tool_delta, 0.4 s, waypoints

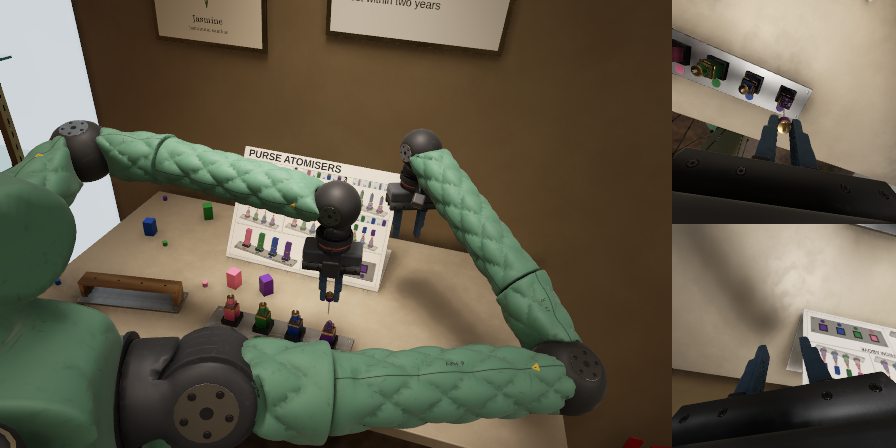R 203 606 915, 0 100 0, -99 0 -16, 40. L 27 636 718, 0 100 0, 100 0 -10, 16. Base. Camera 1638, 3 54 84, 100 -6 0

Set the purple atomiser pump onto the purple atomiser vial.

R499501500 L500503509500500498492
